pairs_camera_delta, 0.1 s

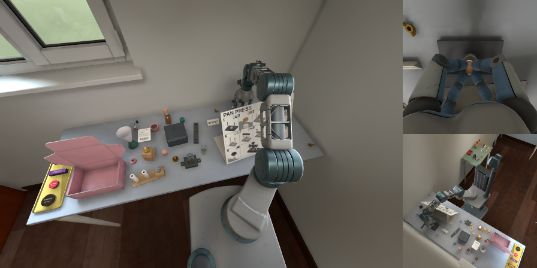R 256 -169 958, 0 58 81, 85 43 -31, 17, tips 0 -19 156, 18 0 155, 0 16 155, -18 0 155. Base. Head -6 54. Camera 1555, 0 -58 -81

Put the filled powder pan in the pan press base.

position x=+1 y=+1 z=+1 rotation rx=+0.1 ry=+0.0 rz=+0.0 grip=-15 thumb thumb_x=+0 thumb_y=+4 thumb_z=-1 index index_x=-6 index_y=+0 index_z=-3 middle middle_x=+0 middle_y=-6 middle_z=-3 ring ring_x=+6 ring_y=+0 ring_z=-3 | base forward=+0 left=+0 turn_left=+0.0
